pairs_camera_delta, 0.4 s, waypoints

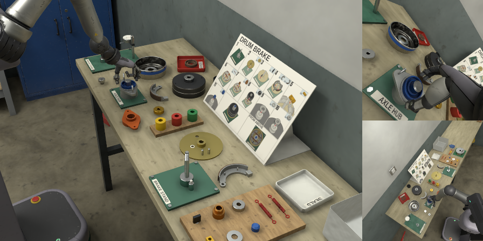R -212 -162 1612, 0 81 59, 90 -25 35, 64, tips 13 -1 104, 21 76 105, 5 75 106, -8 34 56. Base. Camera 898, 0 -81 -59

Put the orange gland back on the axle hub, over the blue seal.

position x=+1 y=+0 z=-71 rotation rx=+3.6 ry=+21.2 rz=+5.3 grip=-13 thumb thumb_x=+0 thumb_y=+9 thumb_z=+1 index index_x=-1 index_y=-5 index_z=+0 middle middle_x=+0 middle_y=-4 middle_z=+0 ring ring_x=+0 ring_y=+0 ring_z=+0 | base forward=+0 left=+0 turn_left=+0.0
